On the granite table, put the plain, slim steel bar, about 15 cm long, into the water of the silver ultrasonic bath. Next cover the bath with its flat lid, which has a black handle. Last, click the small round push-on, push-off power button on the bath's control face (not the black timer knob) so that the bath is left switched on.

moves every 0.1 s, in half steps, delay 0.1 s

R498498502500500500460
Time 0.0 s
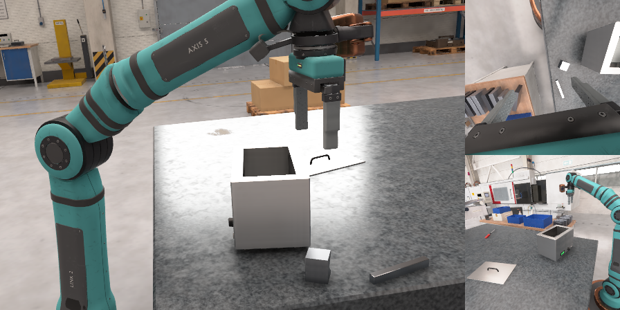C518 R532553432500600500477500597110

R505508508500500500460
R519524515500500500460
R538548529500498498460
R559570540500496498500
R573586549500492496500
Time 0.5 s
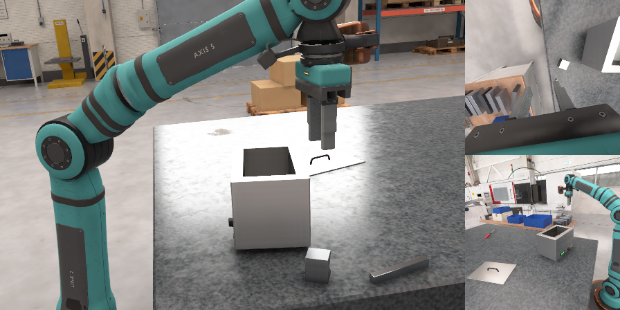C518 R536557435500600500477500597042

R580594554502490494500
R580598554502490494500
R578600554502490494500
R578600554502488494500
R578602554503488492500
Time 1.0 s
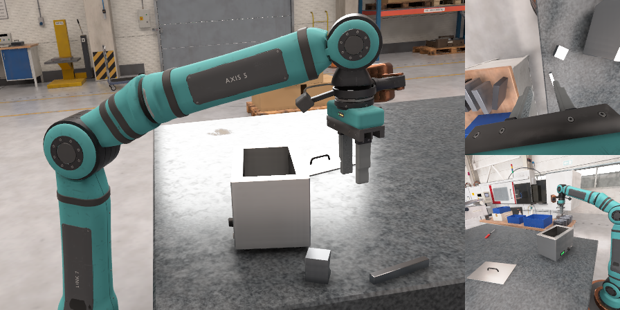C518 R553578445503600501470500595042

R578602554503488492500
R576604552503490492500
R575606549502490494500
R571608547500492494500
R563606543500494496500
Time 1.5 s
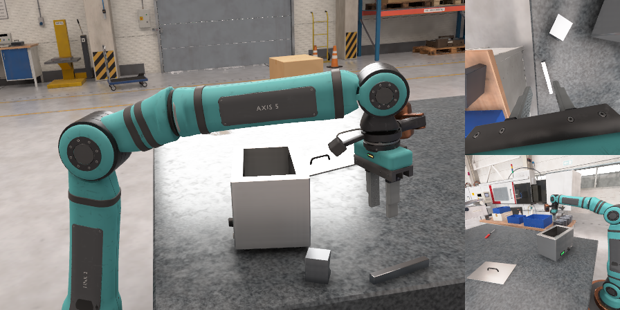C518 R569599455507600503463500593042

R553604538500496498500
R538588527
R523568518
R509544509
hold
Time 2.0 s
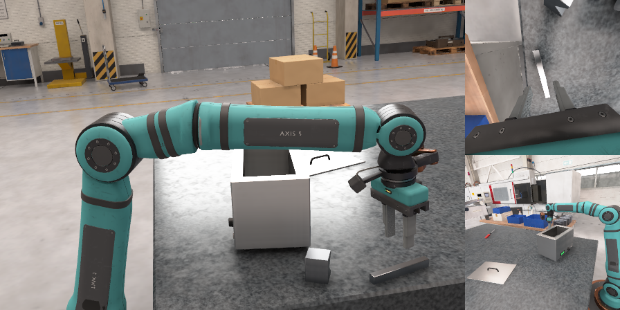C518 R579620462507600503461500592042

hold
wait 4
R496494502
hold
hold
R496496502
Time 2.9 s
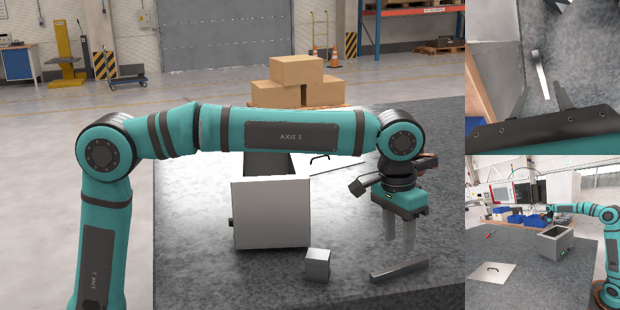C518 R579620462508600503461500592042

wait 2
R500518502
R504538502
R506562502500500498500
R504568502
R500562502
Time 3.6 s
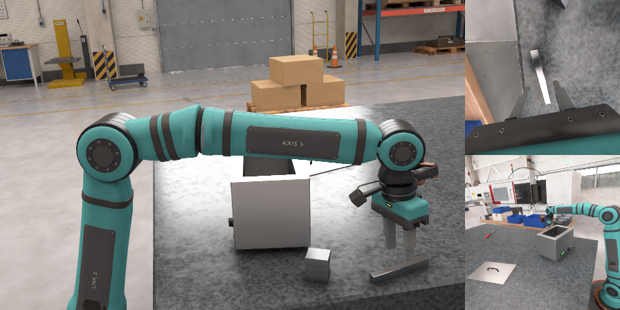C518 R580627462508600503461500592042

R498546502
R498526502
hold
R498502502
R498498500500500500460
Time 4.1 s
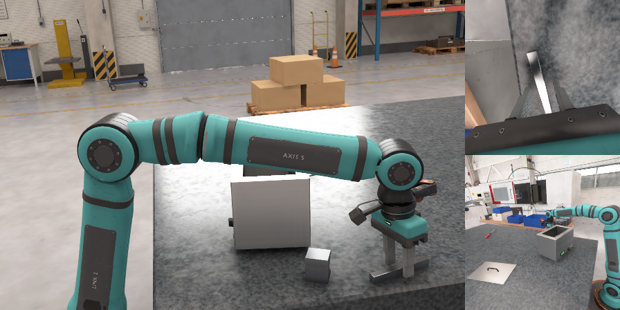C518 R580635462508600503461500592042

R498498500500500500460
R498498500500500500460
R498498502500500500479
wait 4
R498476500
R498450502
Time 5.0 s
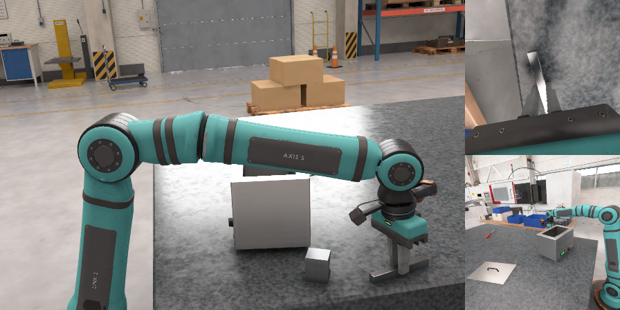C518 R580635462508600503461500592015

R487412513500498500500
R474386526500494500500
R455376545500484500500
R442380556500474500500
R437392564500462500500
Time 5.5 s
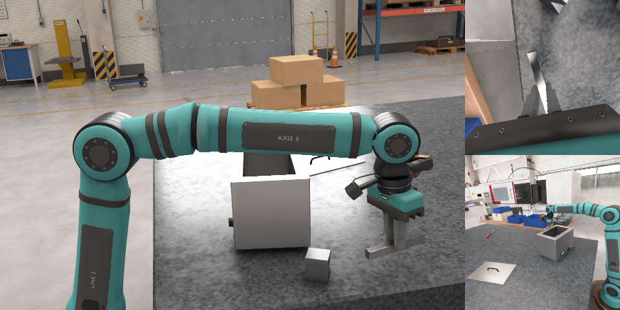C518 R577619465508600504458500591015

R435400566500456500500
R435406566500452500500
R433410567500452500500
R431416569500452500500
R429422573500452500500
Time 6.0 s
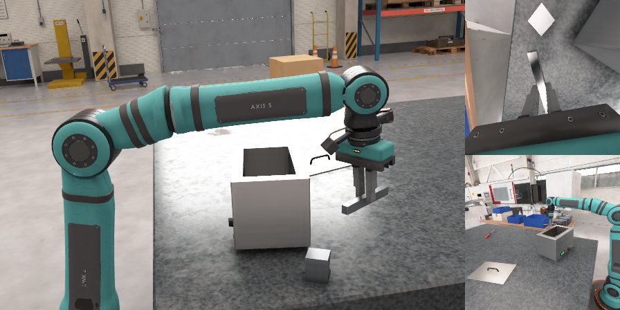C518 R564599478507600505433501574015

R424432577502450500500
R420442580502450502500
R414454584502450502500
R414464586500452502500
R411474588500452500500
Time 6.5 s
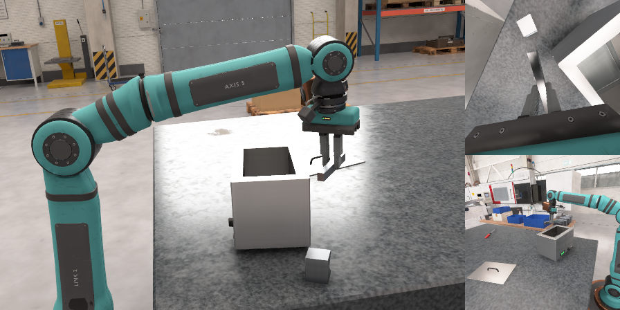C518 R549586494504600508412500547015

R409484590500452500500
R407492592502452500500
R405500593502454500500
R407504592502462500500
R414506584500472500500
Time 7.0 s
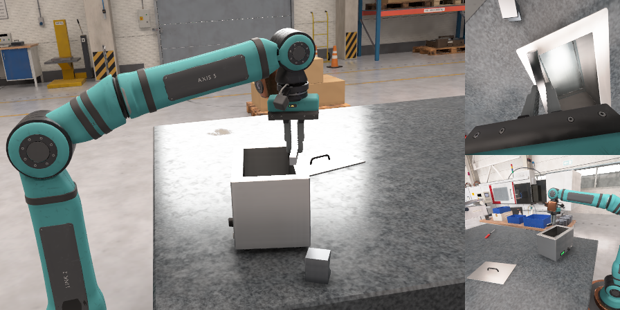C518 R531583512502600508401501515015

R431504567500482502500
R450502549
R472500528
R487498513502500500500
hold
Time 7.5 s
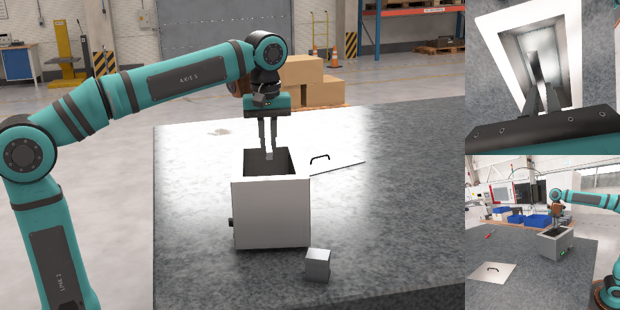C518 R517585525500600508400500502015

hold
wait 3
R498498498
hold
hold
hold
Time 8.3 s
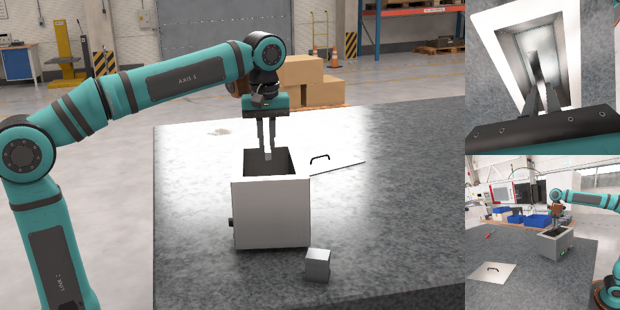C518 R517585526500600509400500502015

R498518500
R498542498
R498580498
R496602498
R496612498
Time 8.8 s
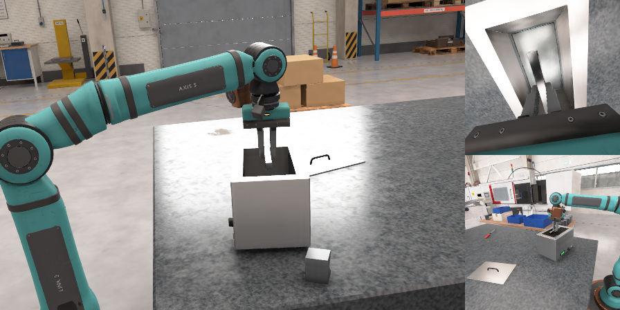C518 R517593526500600509400500502015

R496608498
R498586498
R498566498
R498546500
R498538500
